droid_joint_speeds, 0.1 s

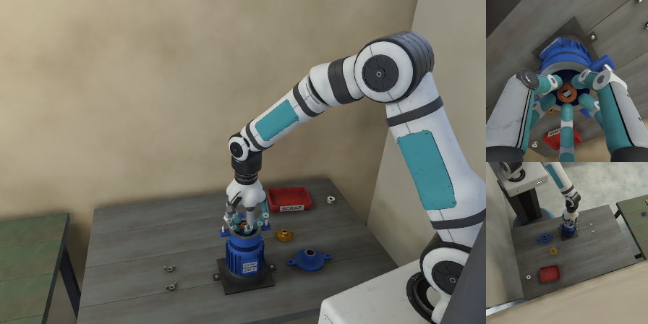R joints -22 26 108 0 45 35, 532 193 197, 1 0 -100, 98 -21 1, 33, tips 0 -24 146, 23 -8 147, 15 20 146, -15 20 147, -23 -8 146. Torso joints 741. Base. Camera -203 558 890, 77 -37 -52, -43 -90 1

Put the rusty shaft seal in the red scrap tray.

[0.02, 0.03, 0.03, 0.10, -0.09, -0.18, 0.85, 0.000, 0.000, 0.000, 0.000, 0.000, 0.000, 0.000, 0.000, 0.000, 0.000, 0.000, 0.000, 0.000, 0.000, 0.000, 0.000, 0.000, 0.000, 0.00]
